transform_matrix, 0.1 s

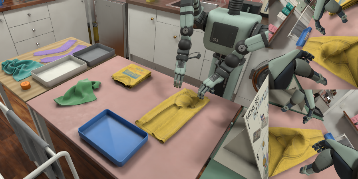R 468 -44 897, -1 0 -100, 91 42 -1, 68, tips 13 -1 105, 17 79 105, 3 81 105, -10 80 102. L 470 111 899, 0 0 -100, -91 41 0, 70, tips 12 2 105, 17 -80 105, 4 -81 105, -10 -79 102. Base. Camera 1325 412 1534, -59 -55 -59, -68 73 0
right matrix: -0.423 0.906 -0.007 0.468 0.906 0.423 -0.004 -0.044 -0.001 -0.008 -1.000 0.897; gripper: 0.068; thumb: 0.013 -0.001 0.105; index: 0.017 0.079 0.105; middle: 0.003 0.081 0.105; ring: -0.010 0.080 0.102
left matrix: -0.413 -0.911 0.000 0.470 -0.911 0.413 0.001 0.111 -0.001 0.000 -1.000 0.899; gripper: 0.070; thumb: 0.012 0.002 0.105; index: 0.017 -0.080 0.105; middle: 0.004 -0.081 0.105; ring: -0.010 -0.079 0.102
base: 0.000 0.000 0.000

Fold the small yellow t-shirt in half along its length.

right matrix: -0.391 0.920 -0.008 0.455 0.920 0.391 -0.004 -0.040 -0.001 -0.009 -1.000 0.894; gripper: 0.061; thumb: 0.013 0.003 0.105; index: 0.017 0.076 0.106; middle: 0.003 0.077 0.105; ring: -0.010 0.075 0.102
left matrix: -0.405 -0.914 -0.001 0.455 -0.914 0.405 0.001 0.109 0.000 0.001 -1.000 0.896; gripper: 0.059; thumb: 0.012 -0.005 0.104; index: 0.017 -0.076 0.105; middle: 0.004 -0.076 0.105; ring: -0.010 -0.073 0.102
base: 0.000 0.000 0.001
